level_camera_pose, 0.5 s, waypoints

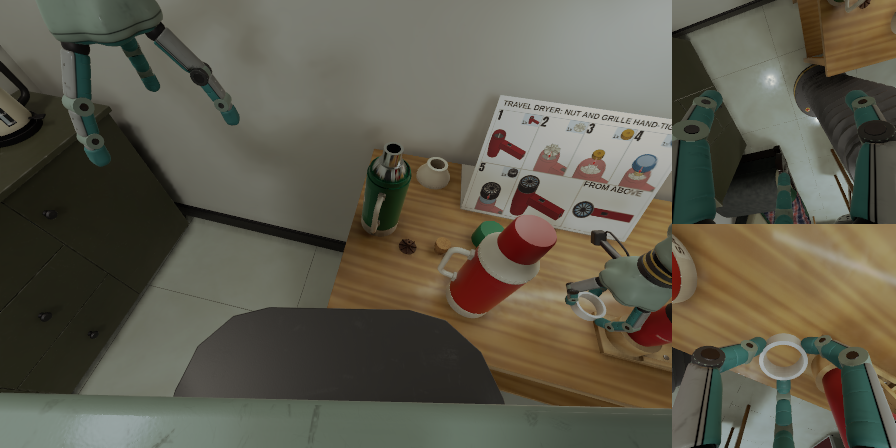R 509 566 200, 0 100 0, 97 0 -26, 47, tips 0 -31 146, 26 15 146, -29 16 146. L -208 205 305, 0 100 0, 100 0 -2, 142, tips 0 82 147, 71 -41 147, -71 -41 147. Base. Camera 656, 0 82 57, 100 0 0
R627642300500600500597500474047t500500500i500500500m500500500 L448551326500600500600500498142t500500500i500500500m500500500 B500500500

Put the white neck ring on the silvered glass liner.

R627641300500600500597500474032t500510497i486493495m513492495 L447551326500600500600500498142 B486480546
